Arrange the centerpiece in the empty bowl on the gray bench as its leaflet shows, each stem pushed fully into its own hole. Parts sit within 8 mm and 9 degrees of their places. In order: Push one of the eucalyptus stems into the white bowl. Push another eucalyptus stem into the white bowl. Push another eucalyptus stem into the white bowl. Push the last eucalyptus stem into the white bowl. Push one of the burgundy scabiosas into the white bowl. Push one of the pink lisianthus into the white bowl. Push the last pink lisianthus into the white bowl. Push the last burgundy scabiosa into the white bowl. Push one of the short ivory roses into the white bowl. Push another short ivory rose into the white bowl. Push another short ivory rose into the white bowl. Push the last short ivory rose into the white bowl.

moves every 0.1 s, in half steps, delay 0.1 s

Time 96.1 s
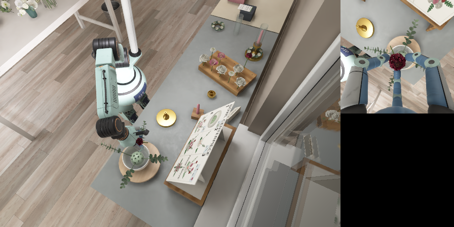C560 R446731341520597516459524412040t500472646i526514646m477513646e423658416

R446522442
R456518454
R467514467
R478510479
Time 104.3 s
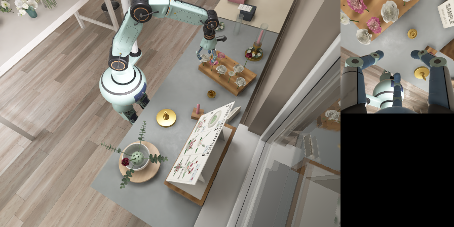C560 R545739487500600500463500407069t500457647i537521647m463521647e464652479

R572550595
R571552593
R566554586
R559554576
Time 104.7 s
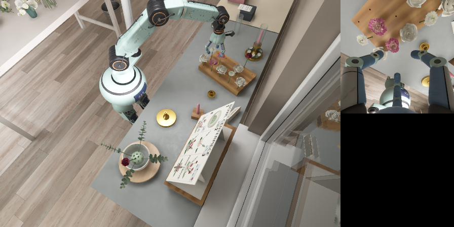C560 R560750508500600499463499407069t500457647i537521647m463521647e480668490

R547548561
R535538544
R523526526
R514516515
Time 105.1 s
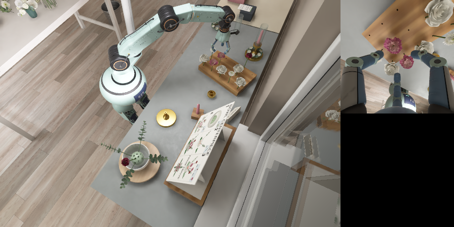C560 R569759520500600499463500407069t500457647i537521647m463521647e488681497

R507510507500500500500
R504508505
hold
hold
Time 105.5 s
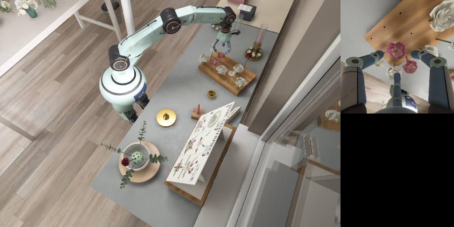C560 R571761522500600499463499407069t500457647i537521647m463521647e489684498

hold
hold
hold
R498516499
R497532500
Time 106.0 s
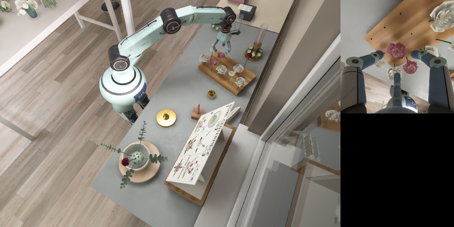C560 R571762522500600500463500407069t500457647i537521647m463521647e489684498

R497542500
R498548499
R500546500
R500540500t500501500i499499500m501499500
